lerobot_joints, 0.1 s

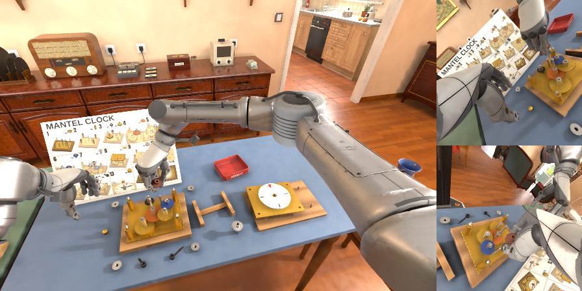R joints 82 30 -77 75 125 -67 -71, 630 31 124, -2 3 -100, -53 85 3, 0, tips 17 40 132, 18 62 133, 7 48 68, -11 46 61. L joints 90 74 -112 129 35 -41 83, 591 218 159, 0 0 -100, -94 35 0, 60, tips 12 -12 134, 25 -89 136, 6 -89 136, -11 -89 131. Torso joints 726. Base. Camera 140 -23 638, 76 -23 -61, -28 -96 0
{"right_j1.pos": 82.0, "right_j2.pos": 30.2, "right_j3.pos": -77.3, "right_j4.pos": 75.4, "right_j5.pos": 124.5, "right_j6.pos": -66.8, "right_j7.pos": -70.9, "right_grip.pos": 0, "right_thumb_x.pos": 17.1, "right_thumb_y.pos": 40.5, "right_thumb_z.pos": 131.6, "right_index_x.pos": 17.7, "right_index_y.pos": 62.1, "right_index_z.pos": 133.2, "right_middle_x.pos": 7.3, "right_middle_y.pos": 48.2, "right_middle_z.pos": 67.6, "right_ring_x.pos": -11.0, "right_ring_y.pos": 46.2, "right_ring_z.pos": 60.5, "left_j1.pos": 89.7, "left_j2.pos": 74.3, "left_j3.pos": -112.2, "left_j4.pos": 129.2, "left_j5.pos": 34.6, "left_j6.pos": -41.5, "left_j7.pos": 83.1, "left_grip.pos": 58, "left_thumb_x.pos": 12.3, "left_thumb_y.pos": -12.5, "left_thumb_z.pos": 134.0, "left_index_x.pos": 24.5, "left_index_y.pos": -88.6, "left_index_z.pos": 135.6, "left_middle_x.pos": 6.4, "left_middle_y.pos": -89.3, "left_middle_z.pos": 135.8, "left_ring_x.pos": -11.4, "left_ring_y.pos": -89.1, "left_ring_z.pos": 131.1, "t1.pos": 726.3, "forward.pos": 0.0, "left.pos": 0.0, "turn_left.pos": 0.0}

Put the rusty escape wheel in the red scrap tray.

{"right_j1.pos": 82.1, "right_j2.pos": 30.3, "right_j3.pos": -77.3, "right_j4.pos": 75.6, "right_j5.pos": 124.5, "right_j6.pos": -66.7, "right_j7.pos": -70.7, "right_grip.pos": 0, "right_thumb_x.pos": 15.6, "right_thumb_y.pos": 50.5, "right_thumb_z.pos": 128.7, "right_index_x.pos": 19.4, "right_index_y.pos": 51.2, "right_index_z.pos": 130.2, "right_middle_x.pos": 7.3, "right_middle_y.pos": 48.3, "right_middle_z.pos": 68.1, "right_ring_x.pos": -10.9, "right_ring_y.pos": 45.5, "right_ring_z.pos": 60.9, "left_j1.pos": 89.7, "left_j2.pos": 74.3, "left_j3.pos": -112.2, "left_j4.pos": 129.2, "left_j5.pos": 34.6, "left_j6.pos": -41.5, "left_j7.pos": 83.1, "left_grip.pos": 59, "left_thumb_x.pos": 12.4, "left_thumb_y.pos": -11.7, "left_thumb_z.pos": 134.0, "left_index_x.pos": 24.5, "left_index_y.pos": -87.9, "left_index_z.pos": 135.6, "left_middle_x.pos": 6.4, "left_middle_y.pos": -89.7, "left_middle_z.pos": 135.7, "left_ring_x.pos": -11.4, "left_ring_y.pos": -89.2, "left_ring_z.pos": 131.2, "t1.pos": 726.3, "forward.pos": 0.0, "left.pos": 0.0, "turn_left.pos": 0.0}
